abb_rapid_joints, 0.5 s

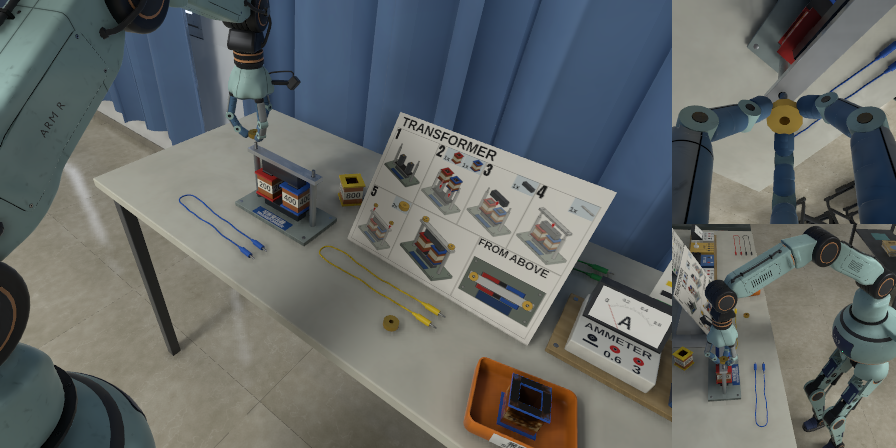R joints -5 45 59 0 68 -168, 631 62 989, 0 0 -100, -99 11 0, 23, tips 0 -19 146, 17 10 146, -17 10 146. Torso joints 288. Base. Camera -102 -390 1423, 73 24 -63, 36 -93 5
MoveAbsJ [-5.5,45.4,59.2,-0.5,68.2,-167.8], vmax, fine, tool0;
g_MoveTo 23.2;
Set_thumb [0.0,-19.2,145.8];
Set_index [17.3,10.4,146.0];
Set_middle [-16.7,9.9,145.5];
Set_torso [287.7];
Set_base [0.0,0.0,0.0];

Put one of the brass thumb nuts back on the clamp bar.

MoveAbsJ [-5.4,45.9,59.3,-0.3,67.4,-167.9], vmax, fine, tool0;
g_MoveTo 8.4;
Set_thumb [0.0,-5.4,139.1];
Set_index [-1.4,-1.4,135.1];
Set_middle [1.4,-0.2,135.2];
Set_base [0.1,0.0,0.0];
